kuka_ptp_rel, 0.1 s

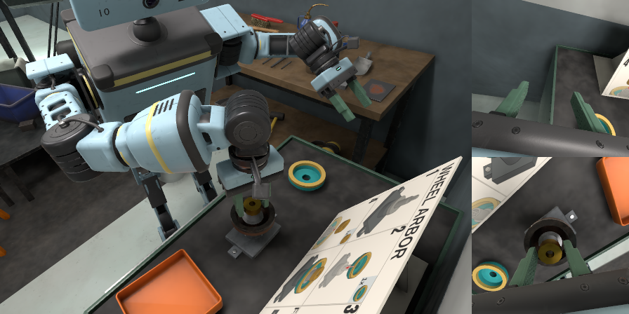R joints 123 5 -82 61 -87 101 67, 577 -13 105, 0 1 -100, -17 -99 -1, 43. L joints 92 68 -46 132 50 -93 -117, 514 350 152, 76 17 -63, 21 -98 -1, 70. Torso joints 424. Camera 904 -225 586, -65 37 -67, 54 84 -6

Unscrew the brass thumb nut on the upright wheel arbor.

R: PTP_REL {A1 0.01, A2 0.23, A3 -0.06, A4 0.29, A5 0.13, A6 -0.23, A7 11.98}
L: PTP_REL {A1 0.02, A2 -0.04, A3 -0.01, A4 0.00, A5 -0.01, A6 -0.05, A7 0.01}
